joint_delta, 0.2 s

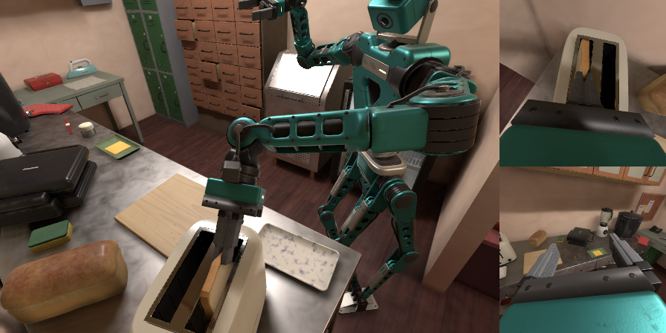R joints 43 63 10 128 -109 67 7, 447 -293 489, 93 36 -7, 37 -89 26, 94. L joints 108 52 -117 78 55 -82 -85, 583 507 215, 30 67 -67, 91 -41 0, 5. Torso joints 226. Camera 541 772 589, -4 -80 -59, -99 10 -6

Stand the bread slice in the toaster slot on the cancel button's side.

L500500500501500500500521
